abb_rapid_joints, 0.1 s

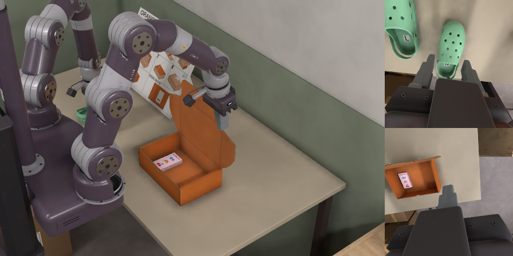R joints 2 17 -4 115 1 41 -2, 452 -200 330, 17 0 -98, -1 -100 -1, 0. L joints 34 36 24 112 1 8 -37, 328 370 90, 0 0 -100, -4 -100 0, 55. Torso joints 794. Base. Camera -429 -1271 1349, 47 65 -60, 81 -58 0
T_ROB_R: MoveAbsJ [2.1,17.4,-3.6,115.3,0.9,40.8,-2.3], vmax, fine, tool0;
T_ROB_R: g_MoveTo 0.0;
T_ROB_L: MoveAbsJ [34.2,35.8,23.6,112.2,0.6,8.1,-37.0], vmax, fine, tool0;
T_ROB_L: g_MoveTo 54.8;
Set_torso [793.9];
Set_base [0.0,0.0,0.0];

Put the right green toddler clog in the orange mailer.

T_ROB_R: MoveAbsJ [2.0,17.5,-3.6,115.2,0.9,40.8,-2.2], vmax, fine, tool0;
T_ROB_L: MoveAbsJ [34.1,37.4,24.4,111.4,0.6,6.6,-37.0], vmax, fine, tool0;
T_ROB_L: g_MoveTo 87.8;
Set_base [0.0,0.1,0.0];
